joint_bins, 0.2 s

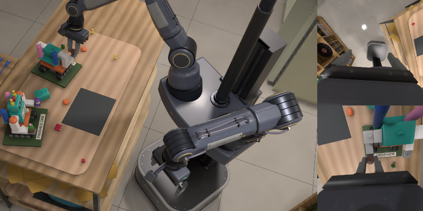R joints 47 23 -5 88 2 50 -81, 376 -553 983, 19 9 -98, 46 -89 0, 23. L joints -13 20 0 79 -20 86 16, 475 198 1190, 0 0 -100, 0 -100 0, 110. Torso joints 579. Base. Camera 860 433 2237, -42 -36 -83, -79 60 13

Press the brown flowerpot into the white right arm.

128 128 128 128 128 128 128 3 128 128 128 128 128 128 128 255 128 128 128 128
